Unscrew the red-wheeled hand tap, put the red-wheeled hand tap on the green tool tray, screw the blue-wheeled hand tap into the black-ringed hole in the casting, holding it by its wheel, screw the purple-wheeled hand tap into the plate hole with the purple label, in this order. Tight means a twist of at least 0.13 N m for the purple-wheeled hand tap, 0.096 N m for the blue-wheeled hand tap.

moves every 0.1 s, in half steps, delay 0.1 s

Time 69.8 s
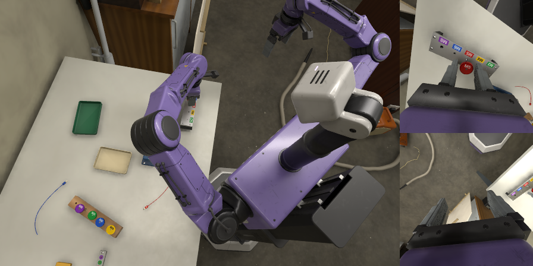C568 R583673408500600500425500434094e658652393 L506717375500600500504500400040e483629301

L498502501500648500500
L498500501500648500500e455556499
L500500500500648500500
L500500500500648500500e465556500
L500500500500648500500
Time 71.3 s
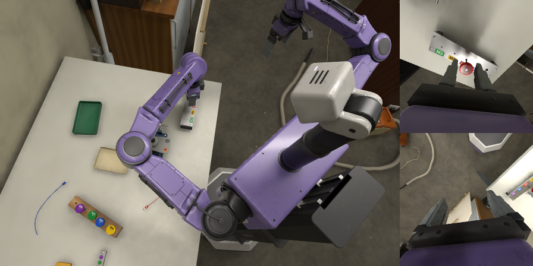C568 R583673408500600500425500434094e658652393 L506717375500600500494500600040e466662301

L500502500500648500500e499556505
L500500500500648500500
L500500500500648500500e506556506
L500502500500648500500
L500502500500648500500e509558504
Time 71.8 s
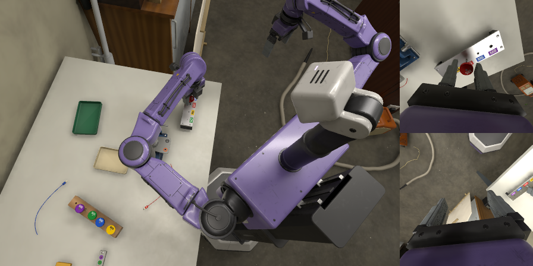C568 R583673408500600500425500434094e658652393 L506717375500600500583500555040e466672302

L500502500501648502500
L500500500500648500500e513552506
L500500500500648500500
L500500500500640500500e517552506
L500500500500602500500
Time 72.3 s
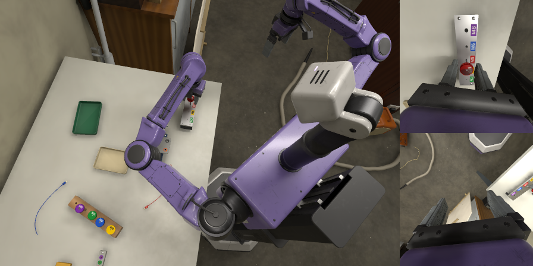C568 R583673408500600500425500434094e658652393 L506718375500600500590500456040e468683303

L502500499500556500484
hold
hold
hold
L499500498500492500500
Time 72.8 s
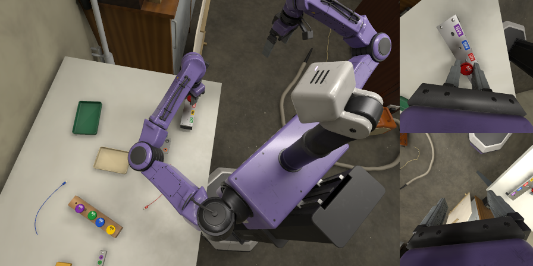C568 R583673408500600500425500434094e658652393 L506718375500600500569500428029e470688304

L499500498500454500493
L500498500500408500504e488470495
L500498500500372500500
L500496500500356500500e486450496
L499496498500352500500
